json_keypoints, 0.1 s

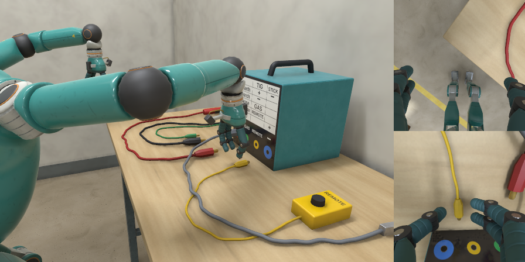R 430 -584 66, 15 -2 -99, 52 85 6, 34, tips 0 -27 145, 12 24 147, -12 24 147. L 507 62 140, 0 0 -100, 0 -100 0, 126, tips 0 75 145, 12 -74 147, -12 -74 147. Base. Camera -274 -884 410, 80 49 -35, 52 -86 0
{"right": {"points": [411.8, -582.0, 184.6, 415.9, -607.0, 64.2, 443.9, -560.8, 67.7], "thumb": [0.0, -27.4, 145.2], "index": [11.5, 23.8, 146.9], "middle": [-11.5, 23.9, 146.8]}, "left": {"points": [507.3, 61.9, 259.7, 507.4, -11.2, 139.7, 507.3, 134.9, 139.7], "thumb": [0.0, 75.1, 145.4], "index": [11.5, -74.0, 146.6], "middle": [-11.5, -74.0, 146.6]}, "base": [0.0, 0.0, 0.000]}

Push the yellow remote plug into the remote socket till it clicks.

{"right": {"points": [425.3, -588.9, 159.7, 430.3, -611.7, 39.6, 454.8, -571.2, 42.3], "thumb": [0.0, -23.4, 144.2], "index": [11.5, 19.8, 145.9], "middle": [-11.5, 19.9, 145.8]}, "left": {"points": [507.5, 61.9, 259.6, 507.6, -11.2, 139.6, 507.5, 134.9, 139.6]}, "base": [0.2, -0.1, 0.000]}
